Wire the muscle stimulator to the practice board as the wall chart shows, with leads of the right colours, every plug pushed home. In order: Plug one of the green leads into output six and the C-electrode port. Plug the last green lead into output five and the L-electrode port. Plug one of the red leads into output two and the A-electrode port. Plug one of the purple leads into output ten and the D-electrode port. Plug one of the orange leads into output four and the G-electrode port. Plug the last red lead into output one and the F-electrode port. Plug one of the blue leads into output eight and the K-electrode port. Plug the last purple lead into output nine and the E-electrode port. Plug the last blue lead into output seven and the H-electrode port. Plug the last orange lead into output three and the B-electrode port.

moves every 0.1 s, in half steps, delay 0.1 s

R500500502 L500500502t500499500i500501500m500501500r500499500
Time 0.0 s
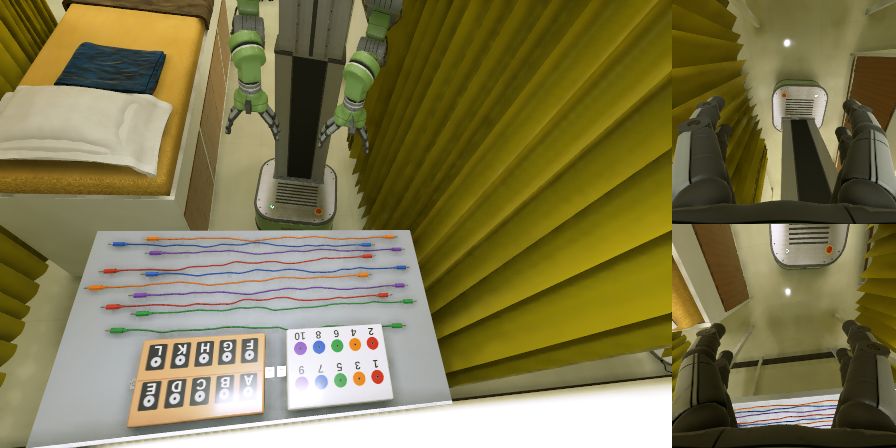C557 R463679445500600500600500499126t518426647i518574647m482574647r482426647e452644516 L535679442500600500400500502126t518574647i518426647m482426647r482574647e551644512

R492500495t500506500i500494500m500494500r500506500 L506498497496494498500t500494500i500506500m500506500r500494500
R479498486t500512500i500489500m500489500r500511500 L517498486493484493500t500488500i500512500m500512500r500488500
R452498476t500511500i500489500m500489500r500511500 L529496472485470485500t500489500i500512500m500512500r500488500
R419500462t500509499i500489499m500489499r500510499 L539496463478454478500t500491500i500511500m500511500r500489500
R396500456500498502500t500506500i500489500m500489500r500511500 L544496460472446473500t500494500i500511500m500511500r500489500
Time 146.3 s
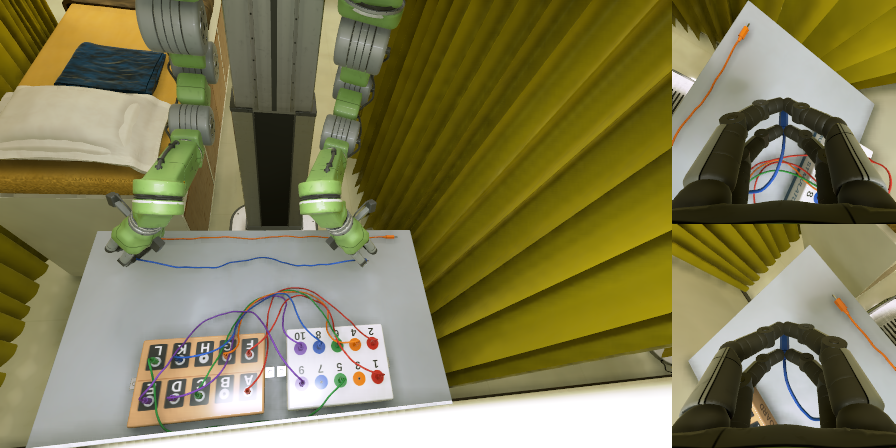C557 R409676333450586497545530584000t518495646i518505646m482508647r482493647e433646407 L544671340553585501551469420000t518504646i518494646m482492647r482508647e525643410

R549478453471532461500t500525484i500465475m500462474r500538473e497498467 L481468437466470534500t500476484i500535475m500537474r500463474e503500474
R548480455471532463500i500464473m500461472r500539471 L481468435468470536500t500475483i500536474m500538473r500462473
R550480456471532463500t500526483i500463472m500460471r500540471e497508477 L481470435470470537500t500474483i500537473m500539472r500461472e507498469
R551480454471532461500t500527482i500462471m500459470r500541469 L480474432469470538500t500474482i500538472m500540471r500461471
R551482452471532461500i500461470m500459469r500541468 L478482430471470539500t500473482i500539471m500540470r500460470
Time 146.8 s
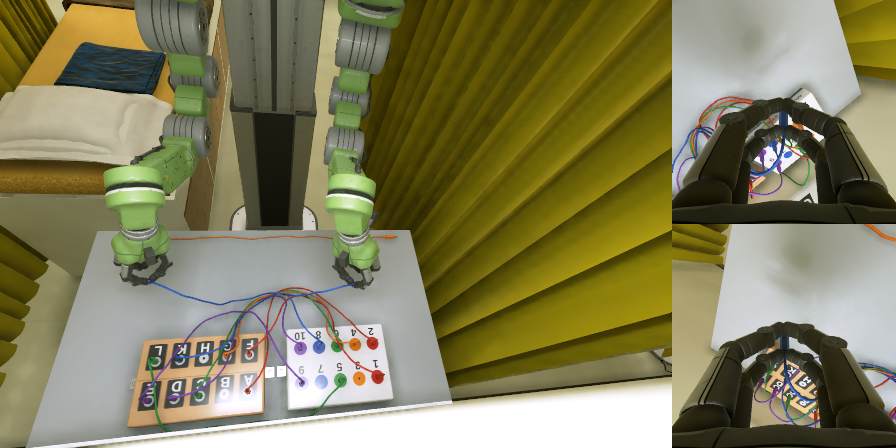C557 R423672319479596483578527557000t518495645i518505646m482508647r482493647e433646398 L539663322526595485580470448000t518503645i518494646m482492647r482508647e528641398

R554482448471532463500t500528481i500460469m500458468r500542467 L477488426471472539500t500473481i500540470m500541469r500459469
R559482443473530466500t500529480i500460468m500457467r500543466 L473496417471472539500t500472481i500540469m500542468r500458468
R566482438474528468500i500459467m500456466r500544465 L471500406474474537500t500471479i500541467m500543466r500457466
R570488431480520477500t500530478i500458465m500456464r500544463e508516481 L470502400482482527500i500542466m500544465r500457465e503498446
R568494431488510487500i500458464m500455463r500545462e511494486 L472502402489492512500t500470478i500543465m500544464r500456464e496474444
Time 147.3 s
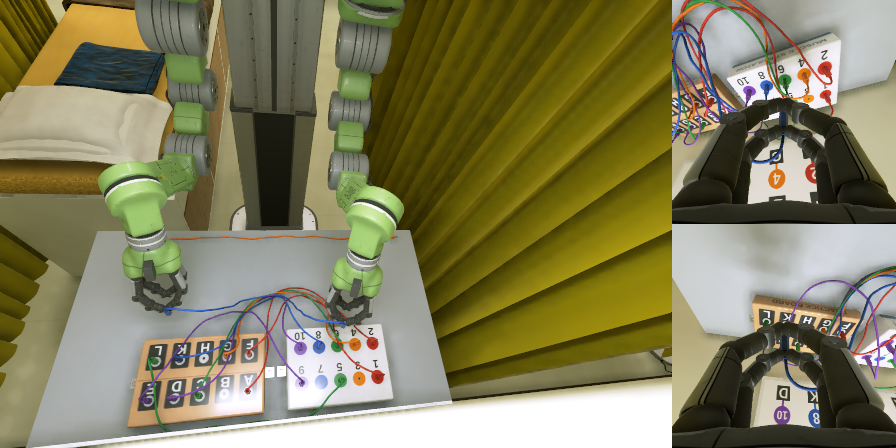C557 R441666302505591459597505523000t518496645i518505646m482508647r482493647e434655389 L530660296497592462598495481000t518503645i518494646m482492647r482508647e531647383

R555496442t500531477i500457463m500454462r500546461 L474502421i500543464m500545463r500455463e490472449
R540498457t500531477i500456462m500453461r500546460 L480502442t500469477i500544463m500546462r500454462
R526500475t500532476i500455460m500453459r500547458 L487502465t500468476i500545462m500546461r500454460
R515498489i500455459m500452458r500548457 L494500482t500468475i500545460m500547459r500453459
R506498499t500533475i500454458m500452457r500548456 Lt500467474i500546459m500548458r500452458
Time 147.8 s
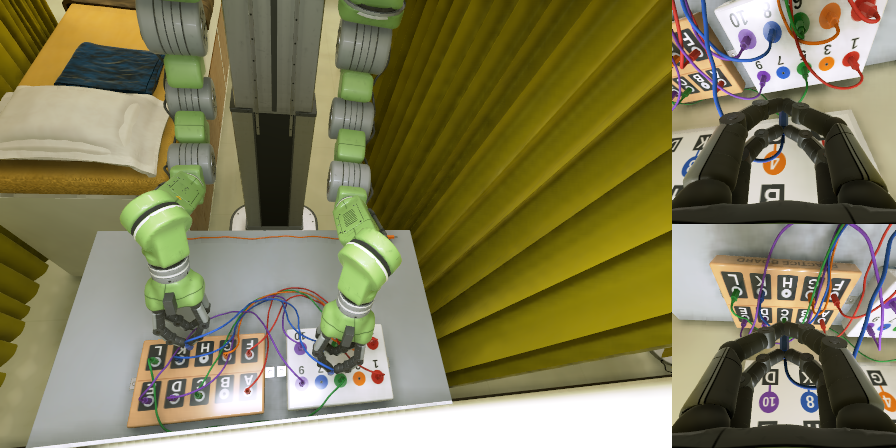C557 R454666287508589455598501519000t518496645i518505646m482508647r482493647e439650381 L525660276493591458599500485000t518503645i518494646m482492647r482508647e529640371

Rt500534474i500454457m500451456r500549455 L500498502i500547458m500548457r500452457
Rt500534473i500453455m500450454r500549453 Lt500466473i500547457m500549456r500451455
Rt500535472m500450453r500550452 L500500502i500548456m500549455r500451454
R500500500i500452454 Lt500465472i500548454m500550453r500450453
Rm500450452 Lt500465471r500450452
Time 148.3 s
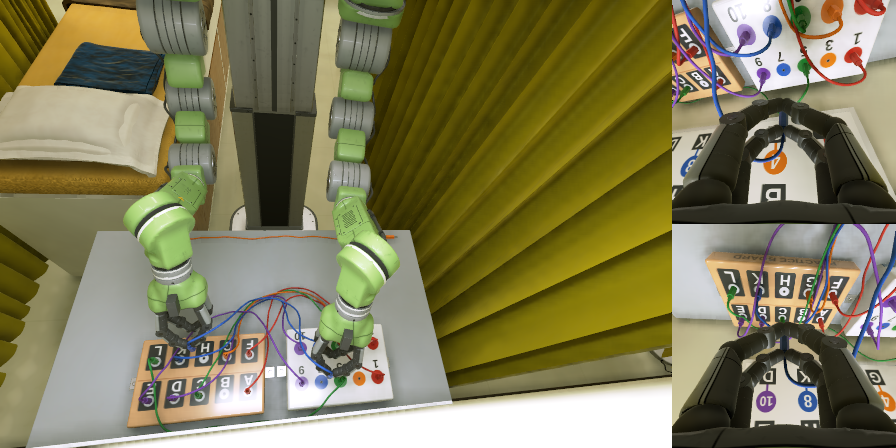C557 R455666287508589454598501519000t518496645i518505646m482508647r482493647e439650380 L525660275493590457599500484000t518503645i518494646m482492647r482508647e529640370

hold
hold
hold
Li500549454
R499498504
L499498504
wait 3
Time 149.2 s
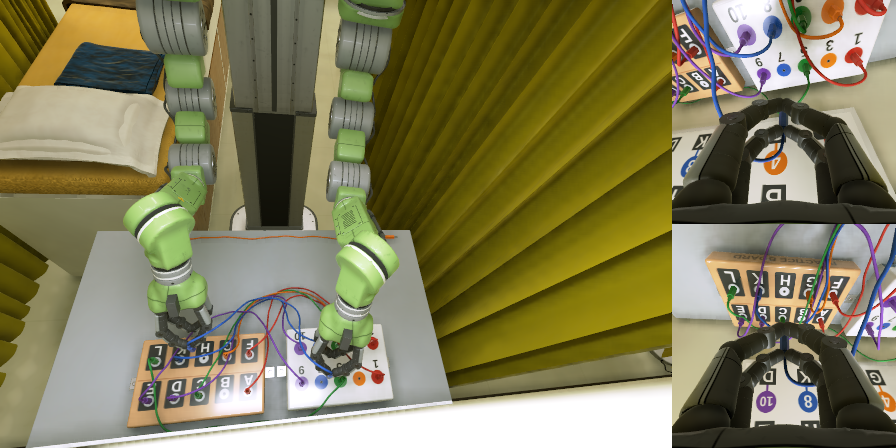C557 R455666287508589454598501519000t518496645i518505646m482508647r482493647e439650380 L524661276493590458599500484000t518502645i518494646m482492647r482508647e529640371

R500514502502500498500 L500514502500500502500
R502532500504500499500 L500532500
R502548500504500499500 L500548502
R500556502 L500558502
R499562504 L499562504
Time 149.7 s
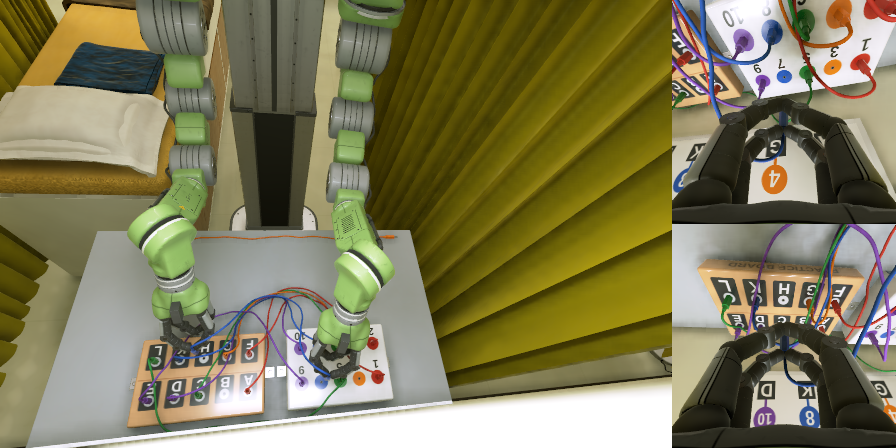C557 R456672286509590456598500519000t518496645i518505646m482508647r482493647e439652381 L524667275493590457599501484000t518502645i518494646m482492647r482508647e529643372

R500558502 L499558504
R500550502 L500550502
R499538504 L500540502
R499526504 L499526504
R502516502 L501516504
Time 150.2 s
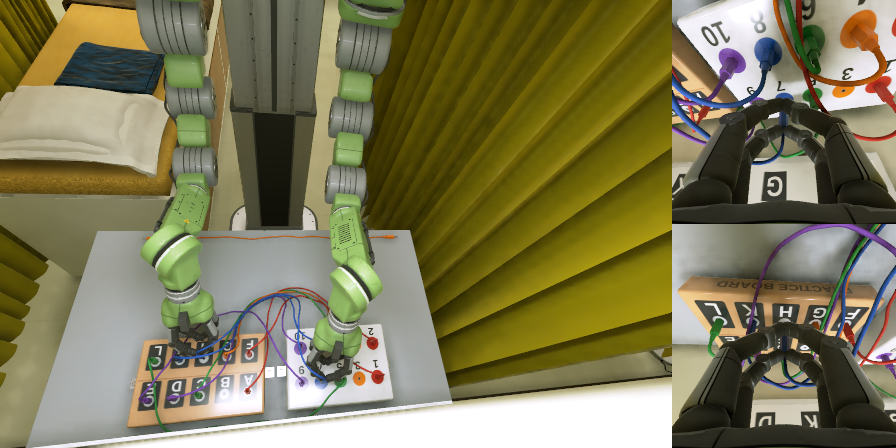C557 R455687287509590457598499519000t518496645i518505646m482508647r482493647e438658385 L524683275493590458599501484000t518502645i518494646m482492647r482508647e529649375

R502510502 L502510502
R500508502 L502508502
R500508502 L500506502
R500506502 L500506502
hold
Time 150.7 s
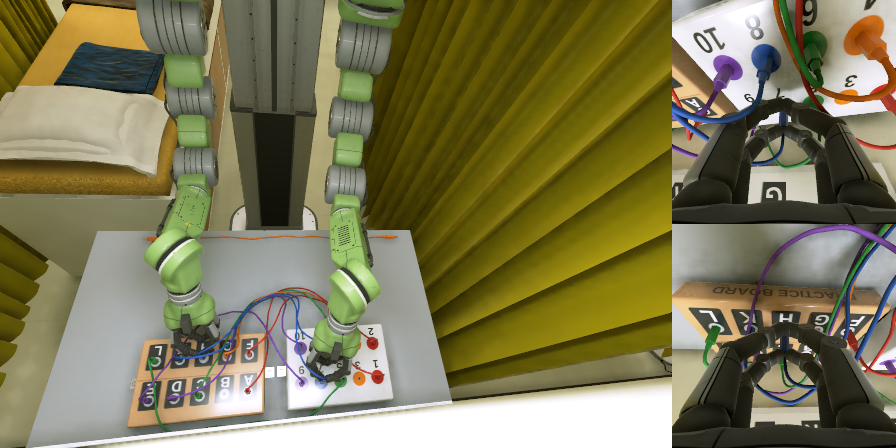C557 R455690287509590456598500519000t518496645i518505646m482508647r482493647e438659386 L524685275493590457599501484000t518502645i518494646m482492647r482508647e529651376

hold
R500502502
L500502502
hold
R500508502 L500508502
R500516500 L500516502
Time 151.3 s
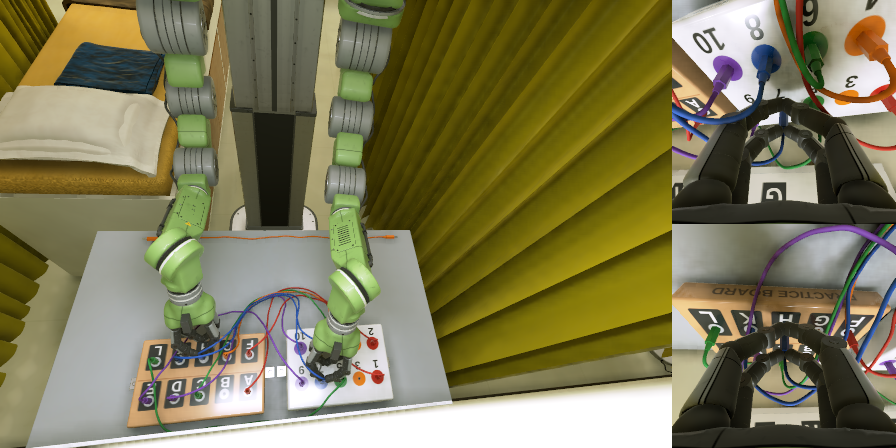C557 R455691287509589456598499519000t518496645i518505646m482508647r482493647e438660386 L524686275493590457599500484000t518502645i518494646m482492646r482508647e529651376

R500520500 L500520502
R500520500 L500522500
R500526502 L500528500
R500532500 L500532500
R500538500 L500538500504500501500
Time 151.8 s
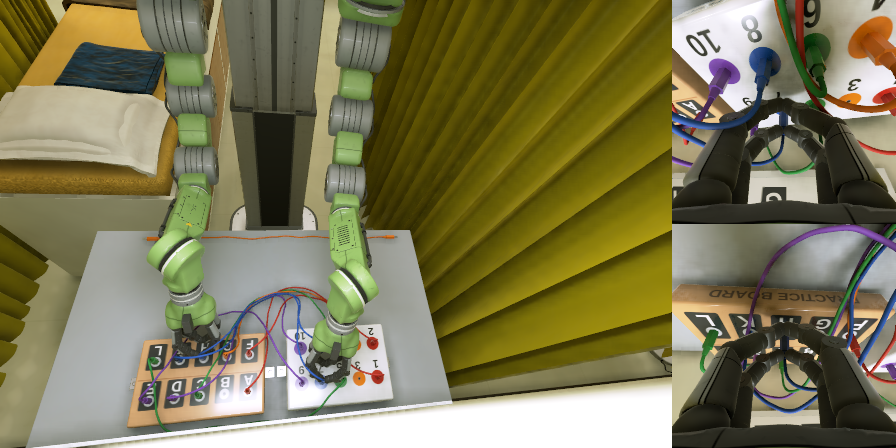C557 R455693287509589455598500519000t518496645i518505646m482508647r482493647e438660386 L524688275493589456599500484000t518502645i518494646m482492646r482508647e529652377

R500536498 L500536500
hold
L500536498
hold
hold
R500524498t500532476i500455460m500452459r500547458 L500524500t500468476i500546460m500547459r500453459
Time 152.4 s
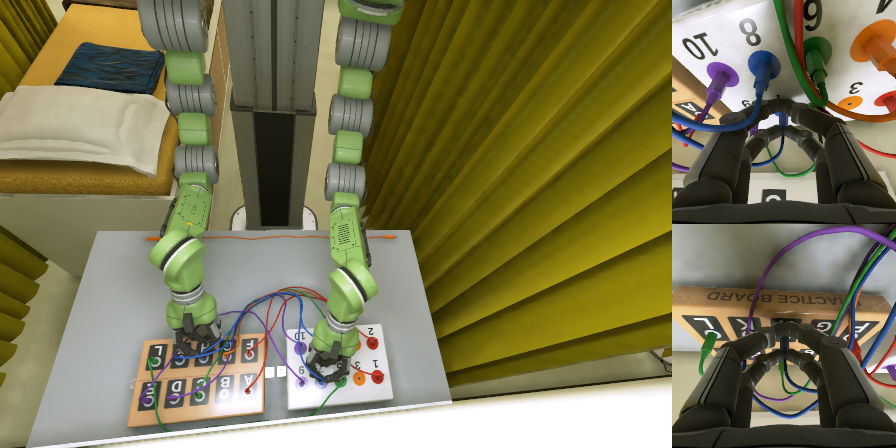C557 R456693287509588453598500519000t518496645i518505646m482509646r482493647e438661387 L524688275492588454599500484000t518502645i518494646m482492646r482508647e529652377

R500514500t500518488i500472480m500468479r500531479 L500514500t500483489i500530481m500531480r500469480
R500506500t500499499i500497497m500493496r500506496 L500506502t500502499i500504497m500506496r500494496
R500500502t500492502i500508501m500504500r500495500 L500500502t500510502i500494501m500496500r500505500
R499494504m500505500r500494500 L501496506m500495500r500506500
R498488508m500505501r500494501 L502488511t500507501m500495501r500506501
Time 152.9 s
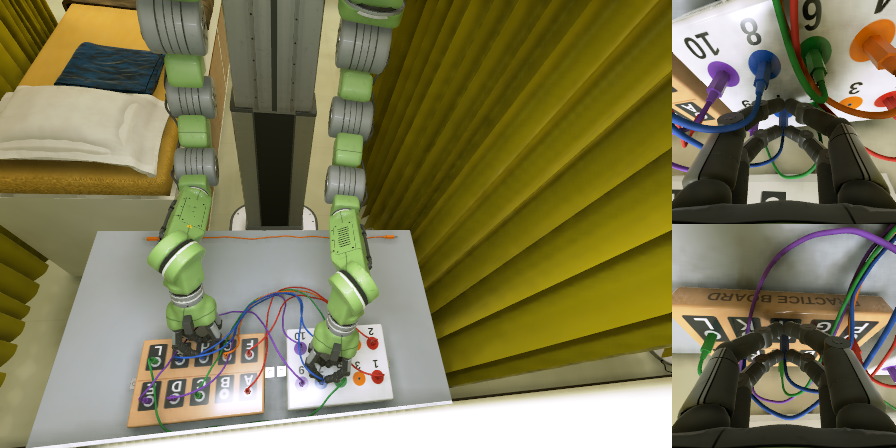C557 R456694287509589456598499519001t518491646i518508645m482510646r482491646e438661387 L524688275492590457599501484001t518509646i518492646m482490646r482509646e529652377

R496476518i500503501r500497501 L503476517t500504501r500503501
R497464526t500499500m500501500 L503462525t500503500m500499500r500500501
R496452528m500499500r500501500 L505448532r500499500
R494446529501498504500 L508438539503504497500t500500499m500501500
R488440538507490516500 L515432552507510485500t500498500
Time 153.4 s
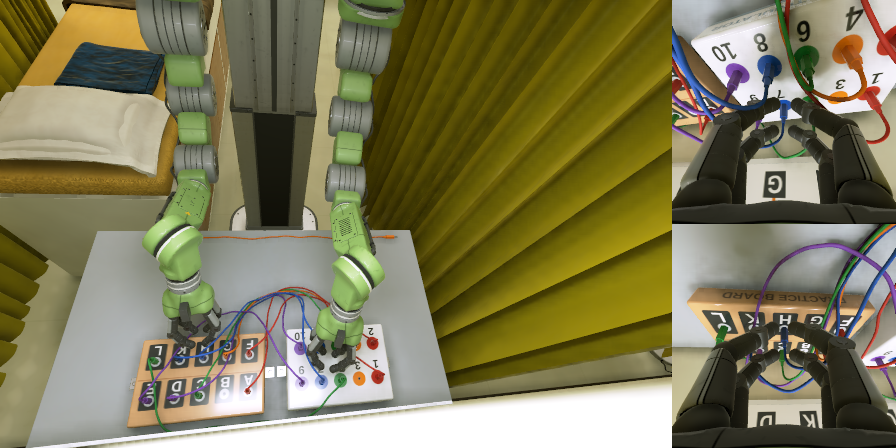C557 R454685292509589456598500519009t518488647i518513647m482513647r482487647e437660389 L525679281493590457599501484011t518515647i518488647m482487646r482513647e530652379

R482438547512482529500 L525432567512518472500
R472452553516476538500 L533450576516524463500
R467474558520472541500 L537472584521528458500
R462494562523470544500 L539488588524528456500
R458504563525468544500 L539496588526528456500
